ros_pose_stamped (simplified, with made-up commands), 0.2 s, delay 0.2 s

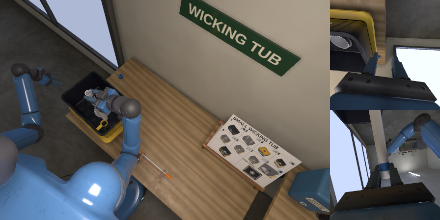R 413 2 1295, 20 91 -36, -98 21 -1, 26. L 564 367 1004, 35 -24 -91, 57 82 0, 40. Base. Camera 103 -353 2045, 40 4 -91, 24 -97 6
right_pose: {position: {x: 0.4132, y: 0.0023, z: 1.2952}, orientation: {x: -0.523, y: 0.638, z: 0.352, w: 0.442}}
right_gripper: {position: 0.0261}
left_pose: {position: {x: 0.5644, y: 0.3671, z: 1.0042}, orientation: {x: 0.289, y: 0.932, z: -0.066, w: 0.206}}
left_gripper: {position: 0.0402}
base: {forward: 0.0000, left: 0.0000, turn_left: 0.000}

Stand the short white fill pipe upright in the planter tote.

right_pose: {position: {x: 0.4060, y: 0.0163, z: 1.2538}, orientation: {x: -0.526, y: 0.629, z: 0.367, w: 0.439}}
right_gripper: {position: 0.0102}
left_pose: {position: {x: 0.5641, y: 0.3668, z: 1.0046}, orientation: {x: 0.289, y: 0.932, z: -0.066, w: 0.207}}
base: {forward: 0.0000, left: -0.0001, turn_left: 0.000}
